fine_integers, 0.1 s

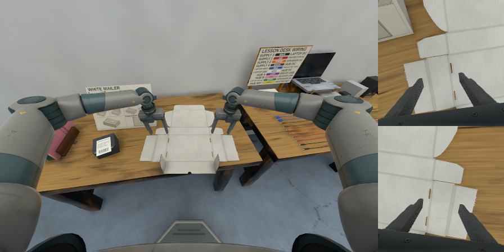R 645 -195 97, -1 10 -99, 0 -99 -10, 90. L 643 187 97, -1 -11 -99, 0 -99 11, 90. Base. Head 0 47. Camera 136 0 697, 68 0 -73, 0 -100 0
64479,-19541,9738,-30390,-68,203,8986,64348,18721,9731,30351,22,-149,8991,0,0,0,5,8187

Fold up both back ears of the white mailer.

71307,-20850,7417,-30653,-80,21,8985,71176,20056,7406,30614,20,-42,8991,3,-3,2,-1,8188
